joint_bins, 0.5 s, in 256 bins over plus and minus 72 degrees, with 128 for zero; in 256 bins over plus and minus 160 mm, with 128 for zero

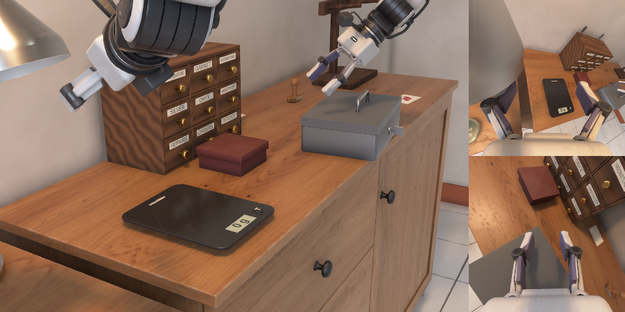R joints 131 37 87 46 -30 35, 670 -403 156, 55 47 -69, 83 -40 39, 44. L joints 151 24 116 123 -28 41, 650 263 308, 80 -42 -44, -25 -88 40, 96. Torso joints 658. Camera 147 761 468, 51 -78 -36, -84 -54 -2

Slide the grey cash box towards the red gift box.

133 152 115 82 105 116 118 128 128 128 128 128 128 255 128
